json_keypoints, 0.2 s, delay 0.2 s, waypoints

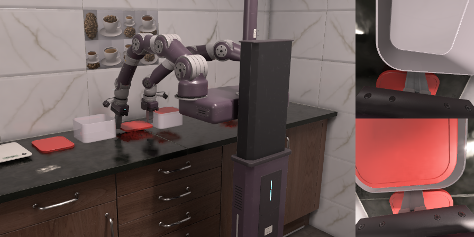R 584 47 887, 17 -8 -98, -99 1 -17, 0. L 588 240 890, 18 8 -98, 98 -2 18, 0. Base. Camera -1072 1117 1411, 77 -59 -25, -60 -80 0
{"right": {"points": [563.7, 57.5, 1005.0, 594.0, 47.3, 888.9, 574.3, 47.5, 885.5]}, "left": {"points": [566.4, 230.7, 1007.3, 597.7, 239.8, 891.4, 578.1, 240.1, 887.9]}, "base": [0.0, 0.0, 0.000]}

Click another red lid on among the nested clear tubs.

{"right": {"points": [563.9, 61.5, 1053.9, 594.1, 51.6, 937.8, 574.4, 51.8, 934.3]}, "left": {"points": [566.1, 221.2, 1054.0, 597.1, 230.8, 938.0, 577.4, 231.1, 934.5]}, "base": [-0.1, -0.2, 0.000]}
